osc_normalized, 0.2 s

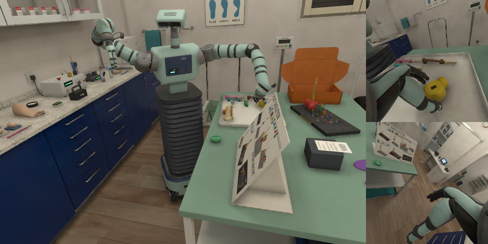R 392 -401 396, 0 0 -100, 100 0 0, 81, tips 13 -10 103, 18 89 104, 3 90 105. L 395 470 37, -12 49 -87, 97 24 0, 56, tips 13 -5 105, 18 -74 105, 3 -74 106. Base. Camera 1611 -334 600, -88 19 -44, 25 97 -8

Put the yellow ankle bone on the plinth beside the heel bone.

[0.000, 0.000, 0.000, 0.000, 0.000, 0.000, -1.00, 0.000, 0.000, 0.000, 0.000, 0.000, 0.000, 0.000, 0.000, 0.000, -0.005, 0.016, -0.035, 0.000, 0.000, 0.000, -0.41, 0.000, 0.000, 0.000, 0.000, 0.000, 0.000, 0.000, 0.000, 0.000, 0.000, 0.000, 0.000]
